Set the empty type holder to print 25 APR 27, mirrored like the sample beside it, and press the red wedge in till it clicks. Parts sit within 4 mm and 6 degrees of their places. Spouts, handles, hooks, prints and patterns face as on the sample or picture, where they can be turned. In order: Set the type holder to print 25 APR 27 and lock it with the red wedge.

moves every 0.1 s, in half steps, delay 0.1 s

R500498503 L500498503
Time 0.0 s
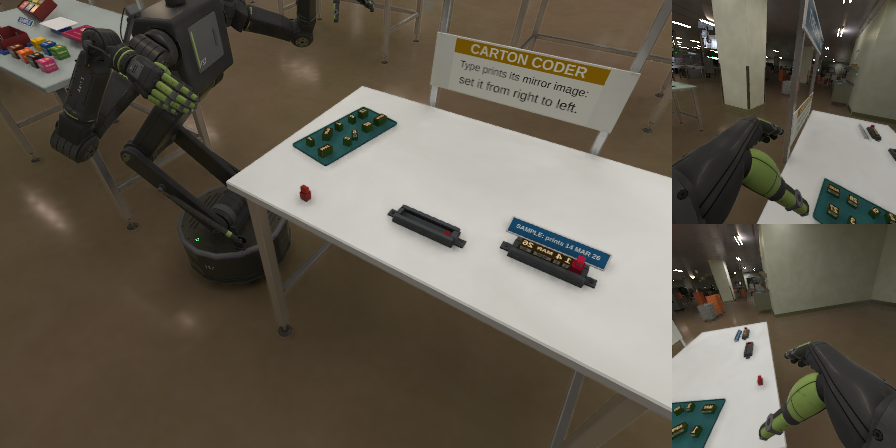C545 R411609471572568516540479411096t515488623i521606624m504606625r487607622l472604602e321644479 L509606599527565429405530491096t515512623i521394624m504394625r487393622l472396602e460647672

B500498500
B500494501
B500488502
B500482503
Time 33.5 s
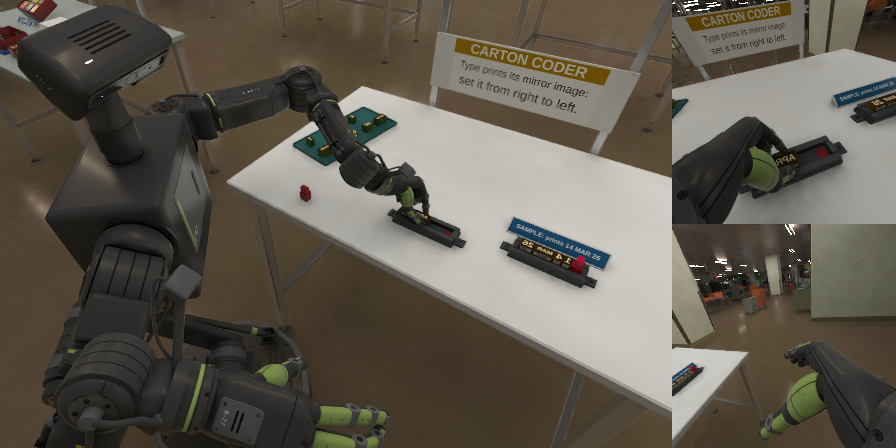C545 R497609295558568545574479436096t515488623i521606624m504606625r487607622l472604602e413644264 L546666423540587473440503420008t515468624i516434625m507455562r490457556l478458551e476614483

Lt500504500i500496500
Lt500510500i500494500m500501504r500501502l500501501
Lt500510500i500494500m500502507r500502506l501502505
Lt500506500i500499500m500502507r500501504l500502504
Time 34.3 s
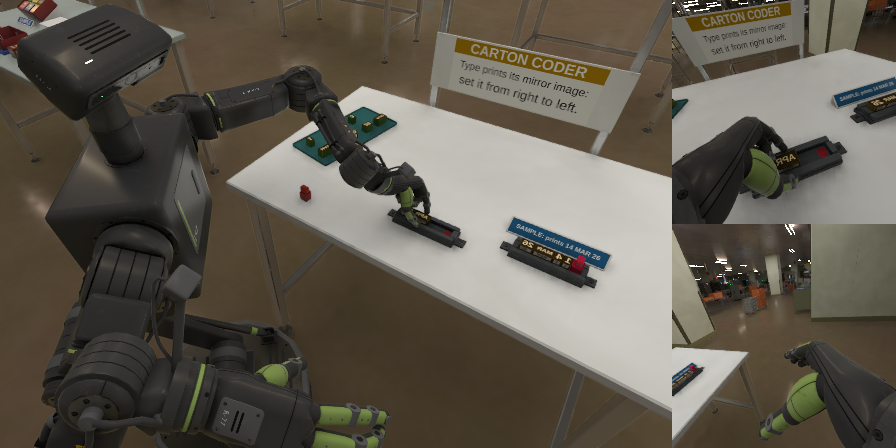C545 R497609295558568545574479436096t515488623i521606624m504606625r487607622l472604602e413644264 L546666423540587473440503420019t515477624i516429625m507457573r490460564l479461558e476614483

Lr500500502
L497488503l500500501
L497476503r500500501
L494468514
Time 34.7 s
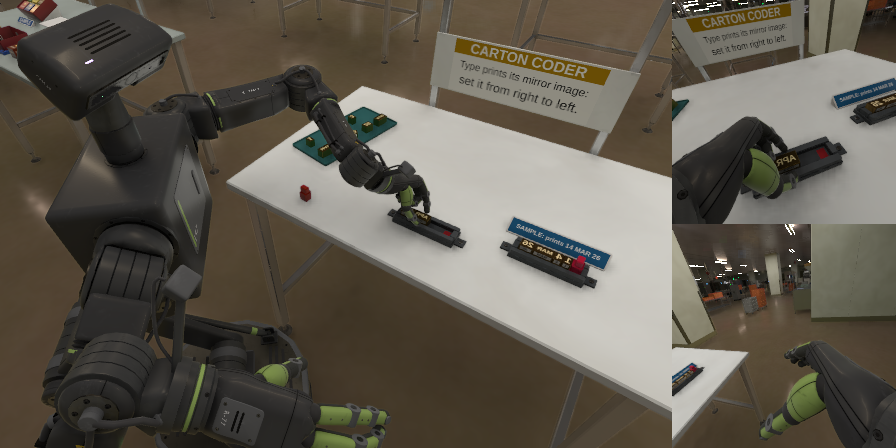C545 R498609295558568545574479436096t515488623i521606624m504606625r487607622l472604602e413644264 L545664423541587473440503420019t515477624i516429625m506457574r490460566l478461560e476613483

L487466530500498500500e486476523
L477468557500492500500e475476540
L468474583499484501500e462482555
L459478600499478501500e453486561
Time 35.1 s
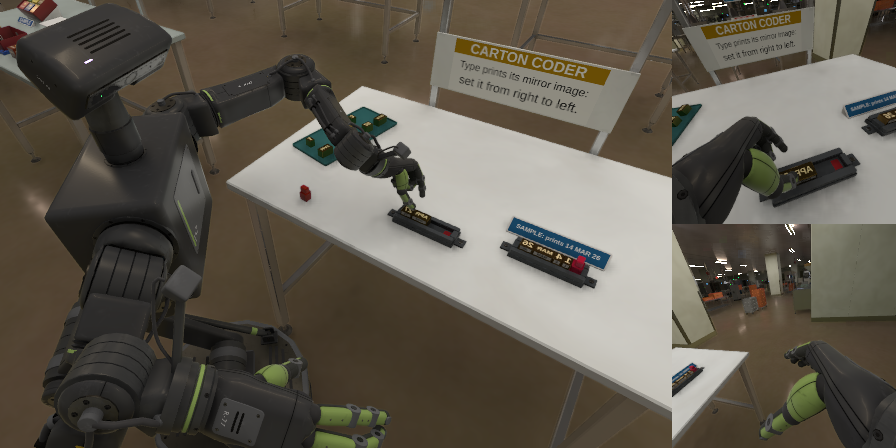C545 R498609295558568545574479436096t515488623i521606624m504606625r487607622l472604602e413644264 L541657435542587475445503416019t515477624i516429625m506457574r490460566l478461560e470608492

L456484606500474500500
L458488608500474503500
L458490608500474503500
L458492608499474501500e439496550
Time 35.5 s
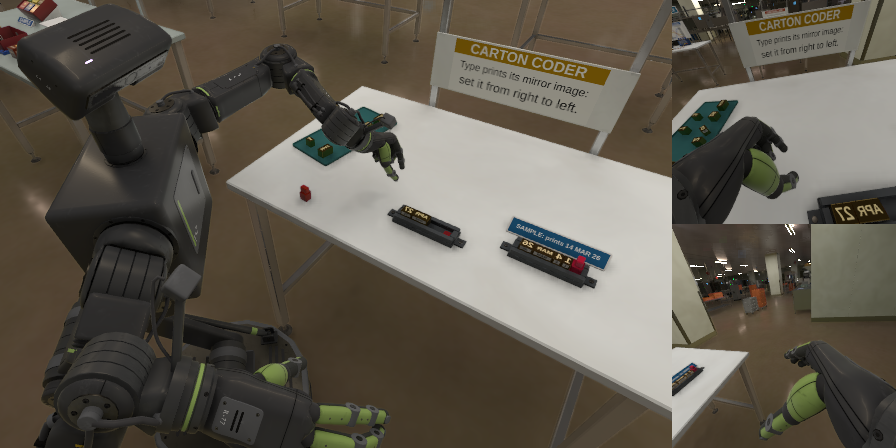C545 R497609295558568545574479436096t515488623i521606624m504606625r487607622l472604602e413644264 L532654459545588484463502407019t515477624i516429625m506457574r490460566l478461560e457608506

L458496608500472500500e436498550
L458498608500472500500e435504545
L458500608499474501500e431502541
L458504608500474503500
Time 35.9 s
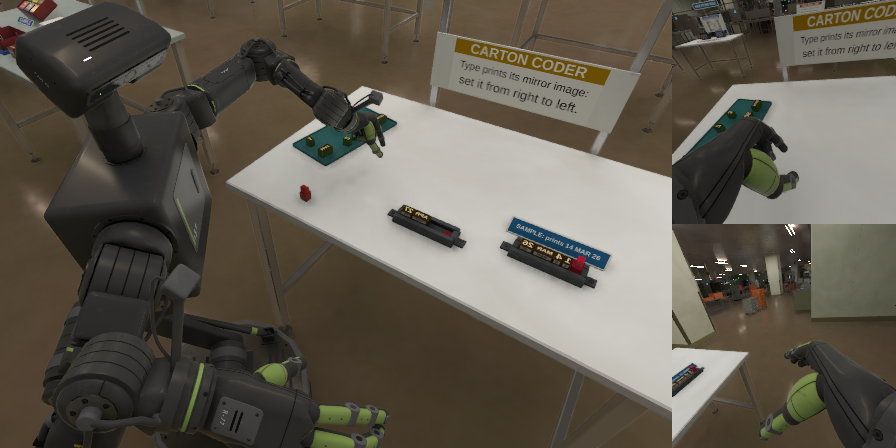C545 R497610295558568545574479436096t515488623i521606624m504606625r487607622l472604602e413644264 L523654483547588492483501402019t515477624i516429625m506457574r490460566l478461560e442608516

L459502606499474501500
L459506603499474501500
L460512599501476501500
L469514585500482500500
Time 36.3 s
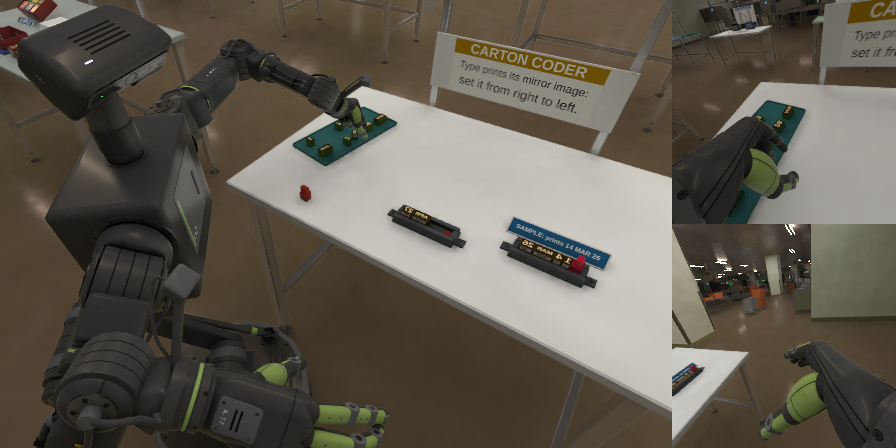C545 R497609295558568545574479436096t515488623i521606624m504606625r487607622l472604602e413644264 L514656506547588501502500400019t515477624i516429625m506457574r490460566l478461560e428611522

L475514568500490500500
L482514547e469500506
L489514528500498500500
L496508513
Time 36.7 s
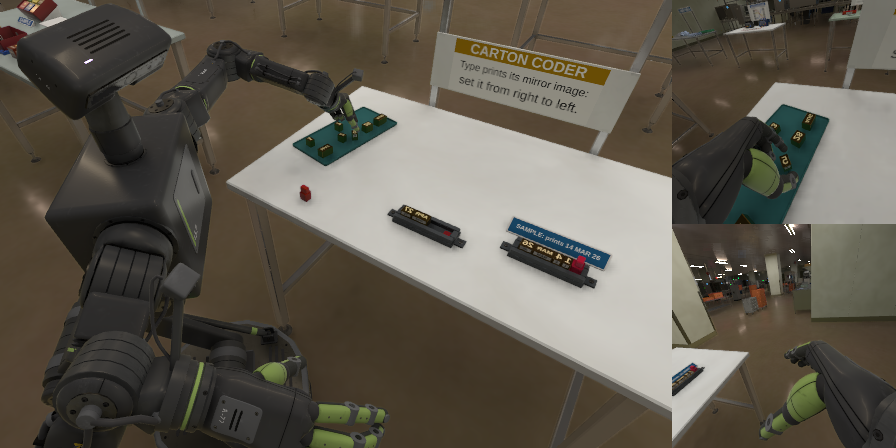C545 R497609295558568545574479436096t515488623i521606624m504606625r487607622l472604602e413644264 L510659517547588503507500400019t515477624i516429625m506457574r490460566l478461560e420612524

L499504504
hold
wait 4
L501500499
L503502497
